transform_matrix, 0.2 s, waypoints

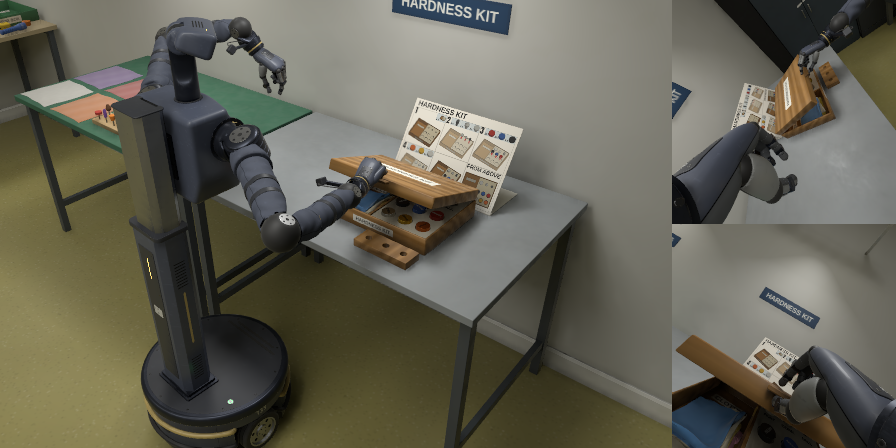R 427 -369 196, 70 29 -65, 65 14 75, 6, tips 14 32 124, 16 63 126, 6 43 75, -10 40 66, -22 39 59. L 425 68 358, 10 4 -99, -37 93 0, 12, tips 15 -28 124, 15 -66 125, 7 -43 74, -10 -40 66, -21 -39 60. Base. Camera -859 -1468 1123, 60 59 -55, 69 -72 -1
right matrix: -0.305 0.646 0.700 0.427 0.948 0.135 0.288 -0.369 0.092 0.751 -0.654 0.196; gripper: 0.006; thumb: 0.014 0.032 0.124; index: 0.016 0.063 0.126; middle: 0.006 0.043 0.075; ring: -0.010 0.040 0.066; little: -0.022 0.039 0.059
left matrix: -0.922 -0.374 0.102 0.425 -0.372 0.927 0.036 0.068 -0.108 -0.004 -0.994 0.358; gripper: 0.012; thumb: 0.015 -0.028 0.124; index: 0.015 -0.066 0.125; middle: 0.007 -0.043 0.074; ring: -0.010 -0.040 0.066; little: -0.021 -0.039 0.060
base: 0.000 0.000 0.000

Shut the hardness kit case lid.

right matrix: -0.332 0.624 0.707 0.422 0.939 0.147 0.311 -0.370 0.090 0.767 -0.635 0.184; gripper: 0.004; thumb: 0.015 0.035 0.124; little: -0.021 0.039 0.059
left matrix: -0.922 -0.373 0.102 0.425 -0.372 0.928 0.035 0.068 -0.108 -0.006 -0.994 0.358; thumb: 0.015 -0.027 0.124; index: 0.015 -0.065 0.125; middle: 0.007 -0.044 0.073
